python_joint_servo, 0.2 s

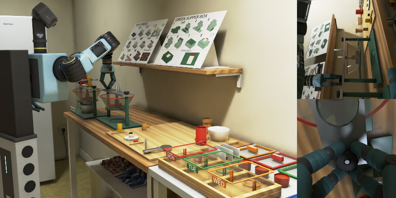R joints 119 -1 -119 64 -51 80 83, 512 28 207, 0 0 -100, -87 49 0, 6, tips 18 -9 131, 19 13 131, -19 9 132, -19 -8 132. L joints 72 129 -129 130 -13 76 40, 164 236 155, 21 -98 3, 3 -3 -100, 112, tips 19 66 131, 19 -66 131, -19 -66 131, -19 66 131. Torso joints 718. Base. Camera -824 -1454 448, 75 65 -16, 65 -76 -1
right.servo_j([2.073, -0.024, -2.075, 1.117, -0.886, 1.395, 1.454])
right.gripper.move(0.006)
right.move_thumb(0.018, -0.009, 0.131)
right.move_index(0.019, 0.013, 0.131)
right.move_middle(-0.019, 0.009, 0.132)
right.move_ring(-0.019, -0.008, 0.132)
left.servo_j([1.251, 2.258, -2.243, 2.277, -0.227, 1.328, 0.690])
left.gripper.move(0.112)
left.move_thumb(0.019, 0.066, 0.131)
left.move_index(0.019, -0.066, 0.131)
left.move_middle(-0.019, -0.066, 0.131)
left.move_ring(-0.019, 0.066, 0.131)
torso.move(0.718)
base.move(0.000, 0.000, 0.000)

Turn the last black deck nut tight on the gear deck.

right.servo_j([2.073, -0.023, -2.076, 1.118, -0.886, 1.394, 1.456])
right.gripper.move(0.000)
right.move_thumb(0.018, 0.015, 0.117)
right.move_index(0.019, -0.023, 0.107)
right.move_middle(-0.019, -0.025, 0.107)
right.move_ring(-0.019, 0.024, 0.108)
left.servo_j([1.250, 2.259, -2.242, 2.278, -0.227, 1.327, 0.690])
